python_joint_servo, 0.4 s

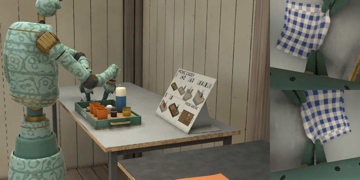R joints 49 5 -51 75 93 -114 -92, 453 19 29, -20 32 -93, 5 95 32, 6. L joints 71 3 -103 101 102 -129 152, 344 17 29, 18 33 -93, 8 -94 -32, 2. Torso joints 340. Base. Camera -256 -2318 556, 36 91 -19, 93 -37 0
right.servo_j([0.849, 0.088, -0.886, 1.302, 1.630, -1.986, -1.610])
right.gripper.move(0.006)
left.servo_j([1.236, 0.054, -1.797, 1.755, 1.776, -2.259, 2.647])
left.gripper.move(0.002)
torso.move(0.340)
base.move(0.000, 0.000, 0.000)

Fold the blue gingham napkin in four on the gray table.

right.servo_j([0.867, 0.084, -0.904, 1.297, 1.642, -2.016, -1.585])
right.gripper.move(0.028)
left.servo_j([1.222, 0.073, -1.775, 1.778, 1.743, -2.246, 2.628])
left.gripper.move(0.028)
